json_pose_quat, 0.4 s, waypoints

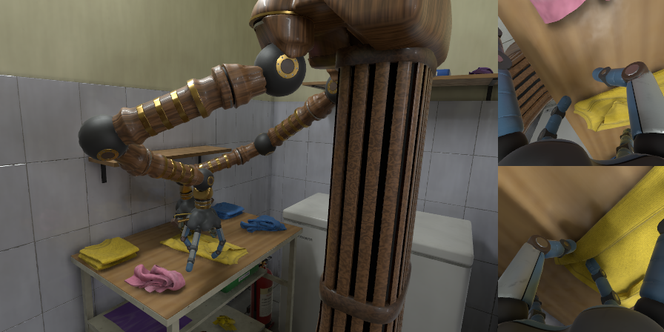R 711 -66 29, 1 -22 -97, 6 97 -22, 31, tips 0 -25 179, 146 0 157, 0 26 179, -145 0 158. L 437 146 76, -1 -1 -100, 91 42 -1, 60, tips 0 40 178, 145 0 159, 0 -40 179, -145 0 159. Base. Camera -284 890 592, 57 -81 -17, -82 -58 3
{"right": {"position": [0.711, -0.066, 0.029], "rotation": [0.007, 0.031, 0.993, -0.112], "gripper": 0.031, "thumb": [0.000, -0.025, 0.179], "index": [0.146, 0.000, 0.157], "middle": [0.000, 0.026, 0.179], "ring": [-0.145, 0.000, 0.158]}, "left": {"position": [0.437, 0.146, 0.076], "rotation": [0.000, -0.537, -0.844, 0.005], "gripper": 0.060, "thumb": [0.000, 0.040, 0.178], "index": [0.145, 0.000, 0.159], "middle": [0.000, -0.040, 0.179], "ring": [-0.145, 0.000, 0.159]}, "base": [0.000, 0.000, 0.000]}

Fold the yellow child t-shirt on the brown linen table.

{"right": {"position": [0.712, -0.065, 0.033], "rotation": [0.004, 0.030, 0.979, -0.200], "gripper": 0.016, "thumb": [0.000, -0.017, 0.179], "middle": [0.000, 0.017, 0.179], "ring": [-0.146, 0.000, 0.157]}, "left": {"position": [0.437, 0.145, 0.076], "rotation": [0.000, -0.536, -0.844, 0.005], "thumb": [0.000, 0.039, 0.178], "index": [0.147, 0.000, 0.157], "ring": [-0.147, 0.000, 0.157]}}
